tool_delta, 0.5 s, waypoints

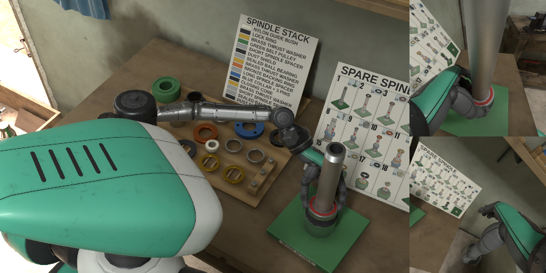R 430 645 446, 1 100 2, 59 -2 81, 96, tips 15 -12 123, 21 106 124, 4 106 125, -13 107 122, -28 104 102. L 224 948 633, -7 81 -59, -99 1 13, 40, tips 15 -10 124, 15 -84 125, 6 -45 63, -10 -42 56, -22 -42 51. Base. Camera 1050, -4 74 67, 100 5 0

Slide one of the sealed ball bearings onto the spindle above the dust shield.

R500500500 L493501510501500499485t502478497i502522497m500500500r500501501l501501501 B500500500
